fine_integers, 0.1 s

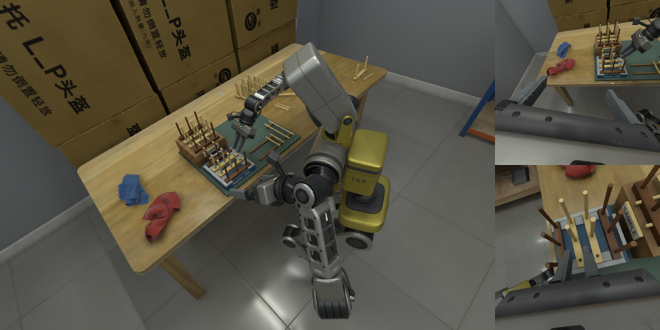R 450 34 134, 25 55 -79, 91 -42 0, 20. L 205 335 347, 85 -16 -50, -37 -86 -36, 110. Base. Camera -46 695 912, 38 -56 -74, -89 -43 -13
44970,3367,13384,-22601,-14510,-7644,2044,20462,33538,34697,-24935,7897,-15072,11000,0,0,0

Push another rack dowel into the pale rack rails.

44468,1853,13361,-24432,-13639,-6731,2044,20474,33518,34673,-24937,7901,-15069,11000,-18,7,1
